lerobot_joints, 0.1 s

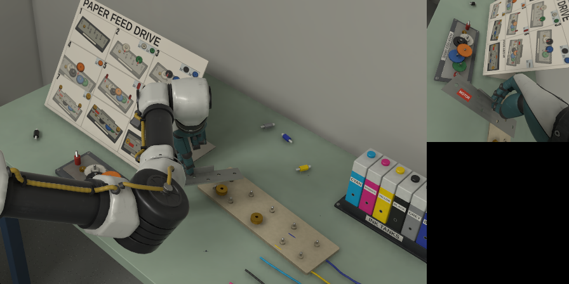R joints 6 57 77 54 -66 -14, 393 -619 108, -25 -15 -96, 97 1 -25, 0, tips 15 38 124, 23 53 125, 7 53 125, -11 43 56, -22 42 51. Torso joints 444. Base. Camera -628 -332 1042, 74 -24 -63, -28 -96 5
{"j1.pos": 6.3, "j2.pos": 57.4, "j3.pos": 77.4, "j4.pos": 54.1, "j5.pos": -66.0, "j6.pos": -14.2, "grip.pos": 0, "thumb_x.pos": 14.6, "thumb_y.pos": 38.4, "thumb_z.pos": 124.0, "index_x.pos": 23.2, "index_y.pos": 53.3, "index_z.pos": 125.2, "middle_x.pos": 6.5, "middle_y.pos": 52.6, "middle_z.pos": 125.1, "ring_x.pos": -10.5, "ring_y.pos": 43.0, "ring_z.pos": 55.7, "little_x.pos": -22.2, "little_y.pos": 42.2, "little_z.pos": 50.8, "t1.pos": 444.2, "forward.pos": 0.0, "left.pos": 0.0, "turn_left.pos": 0.0}

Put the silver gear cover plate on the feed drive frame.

{"j1.pos": 9.0, "j2.pos": 51.8, "j3.pos": 80.3, "j4.pos": 41.9, "j5.pos": -69.4, "j6.pos": -1.0, "grip.pos": 0, "thumb_x.pos": 14.1, "thumb_y.pos": 50.7, "thumb_z.pos": 119.8, "index_x.pos": 22.1, "index_y.pos": 47.7, "index_z.pos": 123.1, "middle_x.pos": 5.5, "middle_y.pos": 46.1, "middle_z.pos": 121.3, "ring_x.pos": -10.3, "ring_y.pos": 42.5, "ring_z.pos": 56.0, "little_x.pos": -21.7, "little_y.pos": 41.7, "little_z.pos": 51.1, "t1.pos": 444.2, "forward.pos": 0.2, "left.pos": 0.0, "turn_left.pos": 0.0}
